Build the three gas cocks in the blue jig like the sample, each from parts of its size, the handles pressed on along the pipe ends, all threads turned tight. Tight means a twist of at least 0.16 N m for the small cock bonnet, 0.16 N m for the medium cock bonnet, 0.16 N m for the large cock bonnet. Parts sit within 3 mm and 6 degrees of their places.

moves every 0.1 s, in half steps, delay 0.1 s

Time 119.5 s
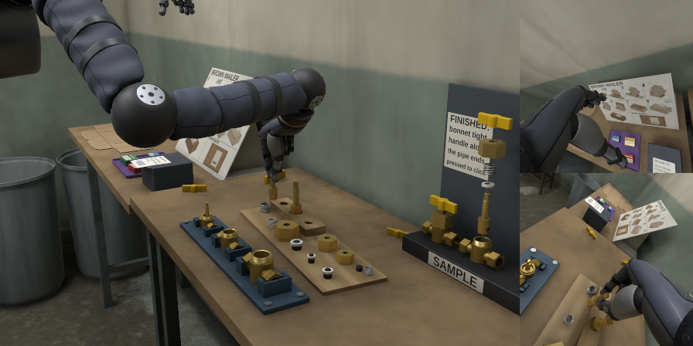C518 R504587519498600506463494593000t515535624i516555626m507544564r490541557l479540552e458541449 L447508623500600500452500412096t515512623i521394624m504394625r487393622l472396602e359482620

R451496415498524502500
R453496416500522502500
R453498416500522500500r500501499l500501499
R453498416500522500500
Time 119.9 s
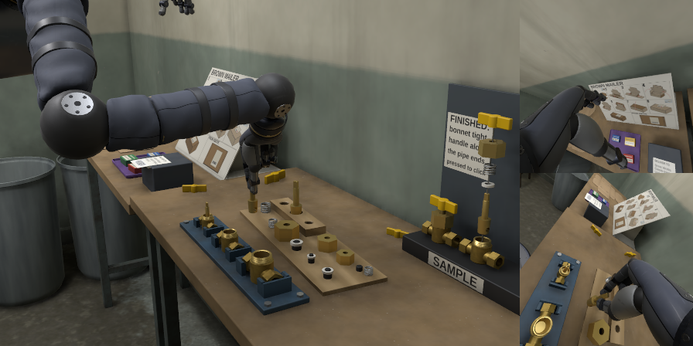C518 R494587500499600506481494598000t515535624i517555626m507545563r490542557l478541551e438542436 L447508623500600500452500412096t515512623i521394624m504394625r487393622l472396602e359482620

R458496422500522500500
R467498440498516500500
R478500459498510502500
R489500481500506502500
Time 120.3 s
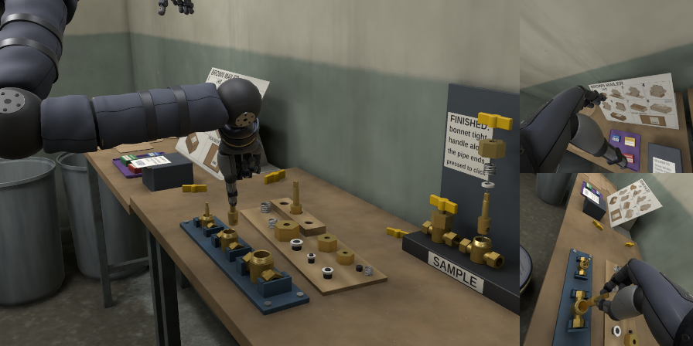C518 R486586484500600506495494600000t515535624i517555626m507545563r490543556l478542551e419540430 L447508623500600500452500412096t515512623i521394624m504394625r487393622l472396602e359482620

hold
hold
hold
R498514500498498500500
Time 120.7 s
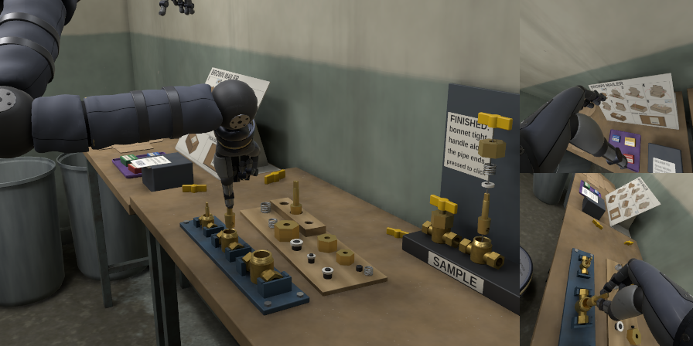C518 R485586483500600506497494600000t515535624i517555626m507545563r490543556l478542551e416539430 L447508623500600500452500412096t515512623i521394624m504394625r487393622l472396602e359482620

R496530502
R498536502
R500536500
R500532500
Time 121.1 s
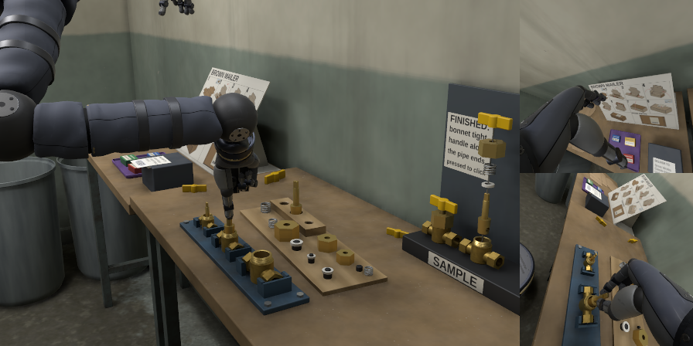C518 R485593483499600505496495600000t515535624i517555626m507545563r490543556l478542551e416540431 L447508623500600500452500412096t515512623i521394624m504394625r487393622l472396602e359482620

R498524500
R498512500
hold
hold
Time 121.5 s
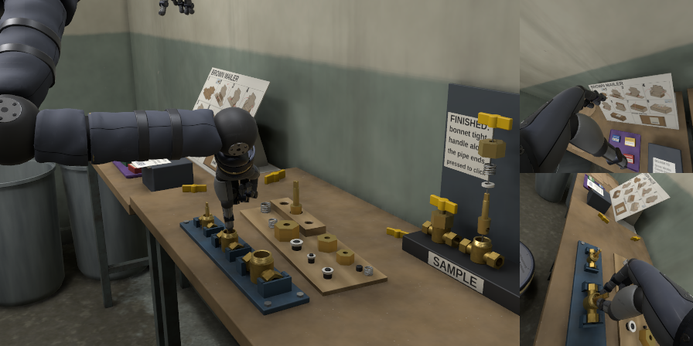C518 R485597483499600505496495600000t515535624i517555626m507545563r490543556l478542551e416542432 L447508623500600500452500412096t515512623i521394624m504394625r487393622l472396602e359482620

hold
Rt501505498i501495498
Rt499500500i500499500
Rt500499500i500501500
R500500500t500497500i500503500
Rt500496500i499504500
Rt500492500i499510500m500500502r500499502l500499501
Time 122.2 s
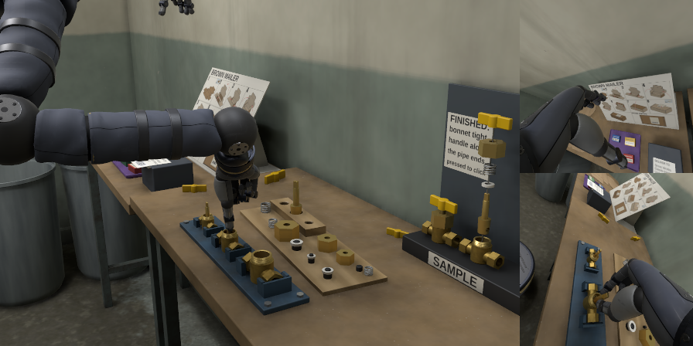C518 R485597483499600505496495600003t515533624i517557626m507545563r490543556l478542551e416542432 L447508623500600500452500412096t515512623i521394624m504394625r487393622l472396602e359482620

Rt500494500i499509499m500499505r500497503l501498505
Rt500497500i499506499m500499504r500498506l500499504
Rm500499506r500499504l501498504
Rm500500505r500500503l501499504
